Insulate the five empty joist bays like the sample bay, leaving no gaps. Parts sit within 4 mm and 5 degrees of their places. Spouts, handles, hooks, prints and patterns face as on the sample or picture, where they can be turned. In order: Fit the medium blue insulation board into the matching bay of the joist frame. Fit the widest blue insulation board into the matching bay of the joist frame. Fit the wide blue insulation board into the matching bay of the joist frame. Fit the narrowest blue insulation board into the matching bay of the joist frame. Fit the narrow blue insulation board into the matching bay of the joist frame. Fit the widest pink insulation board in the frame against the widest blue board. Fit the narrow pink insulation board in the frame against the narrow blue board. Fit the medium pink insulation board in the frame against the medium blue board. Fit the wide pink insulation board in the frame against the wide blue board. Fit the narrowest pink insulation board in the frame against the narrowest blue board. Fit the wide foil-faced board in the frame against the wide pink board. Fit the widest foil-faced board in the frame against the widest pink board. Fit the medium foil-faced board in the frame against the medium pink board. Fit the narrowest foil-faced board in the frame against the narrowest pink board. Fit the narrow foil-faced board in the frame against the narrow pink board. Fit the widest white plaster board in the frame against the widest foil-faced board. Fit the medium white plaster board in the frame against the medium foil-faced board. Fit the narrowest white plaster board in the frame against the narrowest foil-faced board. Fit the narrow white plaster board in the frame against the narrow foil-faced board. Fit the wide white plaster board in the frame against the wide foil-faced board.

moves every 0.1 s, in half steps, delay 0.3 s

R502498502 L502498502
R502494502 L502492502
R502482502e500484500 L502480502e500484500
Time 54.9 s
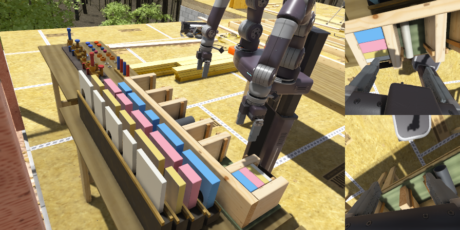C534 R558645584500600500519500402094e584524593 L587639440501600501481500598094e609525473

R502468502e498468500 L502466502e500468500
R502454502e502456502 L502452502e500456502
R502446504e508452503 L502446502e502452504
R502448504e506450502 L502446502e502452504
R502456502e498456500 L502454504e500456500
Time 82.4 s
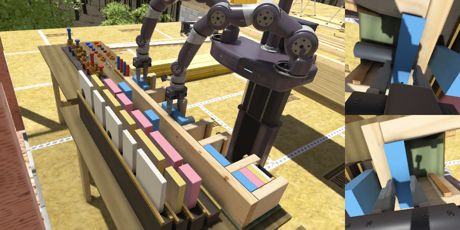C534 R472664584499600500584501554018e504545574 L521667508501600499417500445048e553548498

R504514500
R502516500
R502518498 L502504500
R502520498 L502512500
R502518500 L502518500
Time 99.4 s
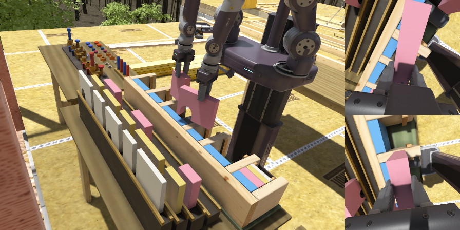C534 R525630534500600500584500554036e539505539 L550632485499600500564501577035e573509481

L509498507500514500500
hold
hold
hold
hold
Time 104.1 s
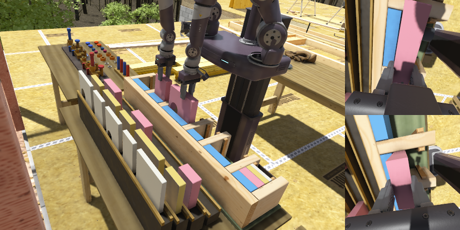C534 R504648553499600500584500554036e502521552 L534648509501600500584499555035e545522506

R502560500 L500564498
R504550500 L502556500
R504536498 L504544500
R502524500 L502530500
R502512500 Le545522485
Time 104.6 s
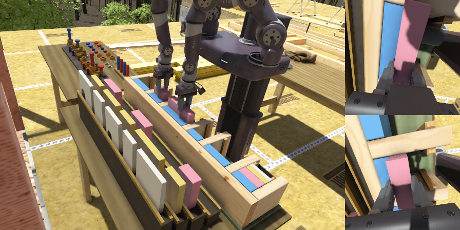C534 R503665553500600499584501554036e495538550 L532665508500600500584500555035e537538508

Le547512485
Le549510485
Le549510485
hold
hold
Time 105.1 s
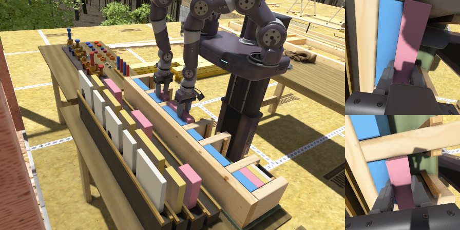C534 R503671553499600500584501554036e494544549 L532671508500600499584500555035e536544508

L502498500
hold
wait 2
R502498500500500500512 L502498500500500500513
hold
hold
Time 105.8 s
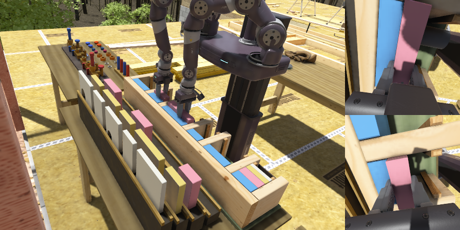C534 R503671553499600500584501554036e494544549 L532671508500600499584501555035e536544509

hold
hold
hold
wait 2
R502480498 L489480521
R504464500 L480464537
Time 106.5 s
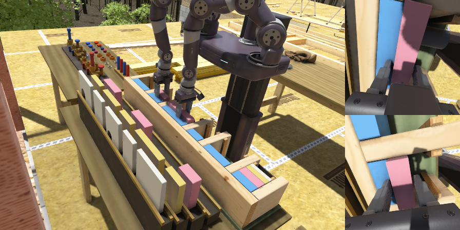C534 R503670553499600500584501554048e494544549 L532671508500600499584500555048e536543509

R504470502 L486470531
R504486502 L497486512
L502496502
hold
R504498498500500500465 L502498498502500500464
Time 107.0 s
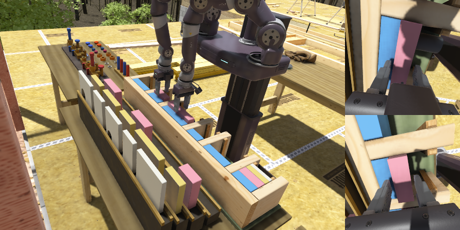C534 R503665553499600499584501554048e495539550 L529666514500600499584501555048e536539513

hold
hold
hold
R502500500 L502502500
R502508500 L502508500
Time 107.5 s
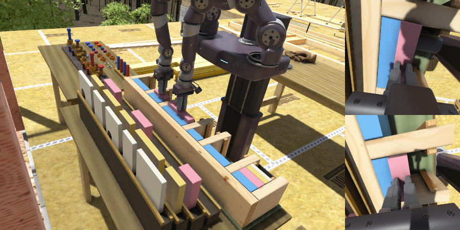C534 R503665553500600499584501554013e495539550 L529665514500600500584500555012e537539512

R502518500 L504514500
R502522500 L504516500
R504522500 L504520498
R504518500 L502524498
R502512500 L502522500
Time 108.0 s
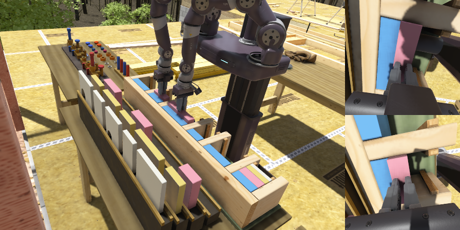C534 R503668553499600499584501554013e495541550 L529667514500600500584500555012e537540512

R502508498 L502518500
L502514500
R500488498 L502512500
R490470499500500500540
R464454494500500500540 L502496498
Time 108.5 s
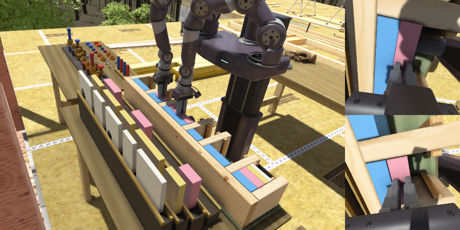C534 R503671553499600500584501554013e494545549 L529671514500600500584500555012e537544512

R437450490500500500540 L496478494500500500540
R415454488500500500512 L479458479500500502540
R401460487 L463446460500502500531
R397462487e472472508 L446450443e496472470
R397462485e482484503 L435456432e490470441
